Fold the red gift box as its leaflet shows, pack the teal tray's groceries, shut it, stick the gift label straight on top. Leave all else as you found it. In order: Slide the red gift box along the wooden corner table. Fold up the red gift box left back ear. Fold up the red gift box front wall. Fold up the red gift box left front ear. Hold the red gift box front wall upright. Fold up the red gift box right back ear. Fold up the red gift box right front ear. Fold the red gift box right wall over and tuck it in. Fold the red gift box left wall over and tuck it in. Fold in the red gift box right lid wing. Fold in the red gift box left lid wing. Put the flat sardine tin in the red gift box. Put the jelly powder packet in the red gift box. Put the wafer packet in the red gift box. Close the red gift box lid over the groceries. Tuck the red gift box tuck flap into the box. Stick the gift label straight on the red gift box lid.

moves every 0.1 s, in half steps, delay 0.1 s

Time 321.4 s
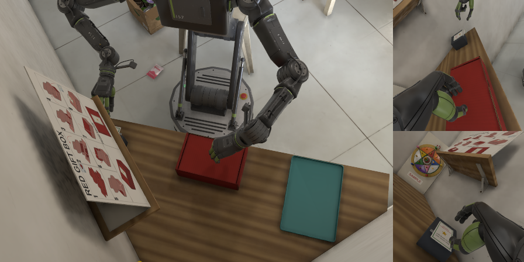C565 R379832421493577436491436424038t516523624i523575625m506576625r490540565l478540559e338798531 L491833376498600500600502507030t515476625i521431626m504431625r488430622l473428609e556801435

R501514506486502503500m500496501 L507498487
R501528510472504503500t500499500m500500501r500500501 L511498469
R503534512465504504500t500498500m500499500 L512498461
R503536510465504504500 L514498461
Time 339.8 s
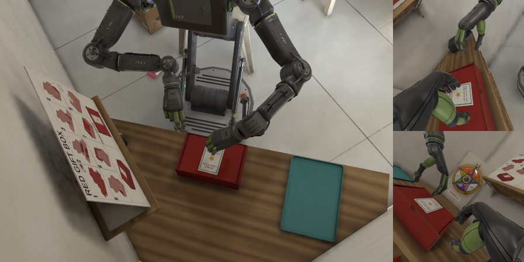C565 R451835408505586449509448415040t515519624i524574625m506575625r490540566l479539559e371804470 L495830383497600503599502510064t515492624i521413625m504413625r488413622l472412609e562803440

L594474488498480504500
L594480490498480504500
L596488490496478504500
L596490490496478504500e548480539
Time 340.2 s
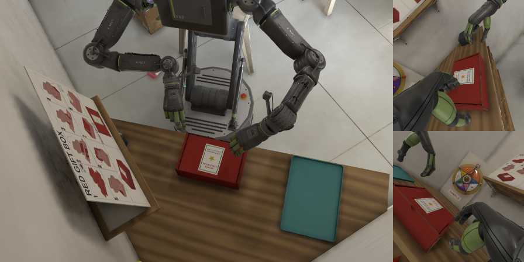C565 R451835408505586449509448415040t515519624i524574625m506575625r490540566l479539559e371804470 L516826380494600500596506526070t515496624i521411625m504411625r488410622l472408608e574800448

L573494492498484502500
L534496498
hold
hold
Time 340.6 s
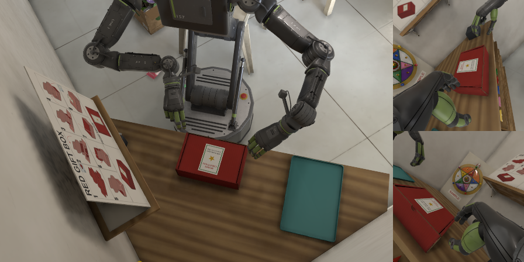C565 R451835408505586449509448415040t515519624i524574625m506575625r490540566l479539559e371804470 L526826378493600498594507533070t515496624i521411625m504411625r488410622l472408608e579798452

hold
hold
hold
hold
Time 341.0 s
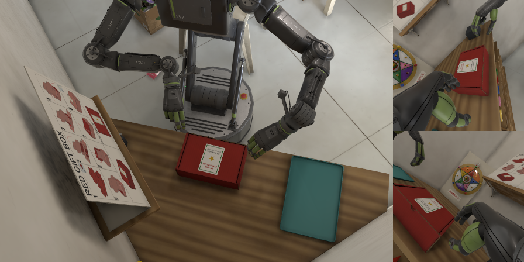C565 R451835408505586449509448415040t515519624i524574625m506575625r490540566l479539559e371804470 L526826378493600498594507533070t515496624i521411625m504411625r488410622l472408608e579798452

hold
hold
hold
hold
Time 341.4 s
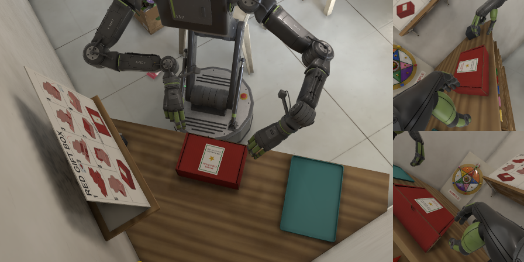C565 R451835408505586449509448415040t515519624i524574625m506575625r490540566l479539559e371804470 L526826378493600498594507533070t515496624i521411625m504411625r488410622l472408608e579798452

hold
hold
hold
hold
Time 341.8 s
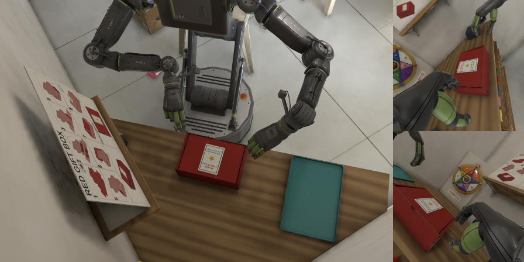C565 R451835408505586449509448415040t515519624i524574625m506575625r490540566l479539559e371804470 L526826378493600498594507533070t515496624i521411625m504411625r488410622l472408608e579798452

done
